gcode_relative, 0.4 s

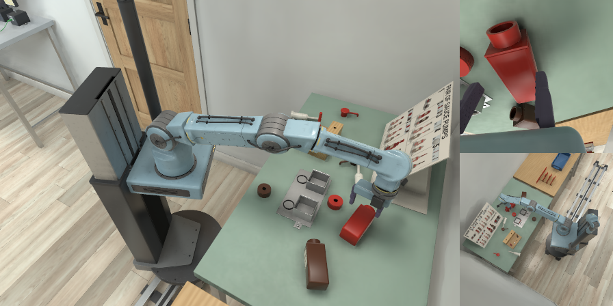R 764 -185 91, 3 -12 -99, 83 -55 9, 72. Base. Camera 434 -776 925, -14 68 -72, 99 15 -4

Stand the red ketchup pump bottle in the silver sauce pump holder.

G91 G1 X2.5 Y0.3 Z-2.0 A-0.1 B0.0 C-0.3 S72.0
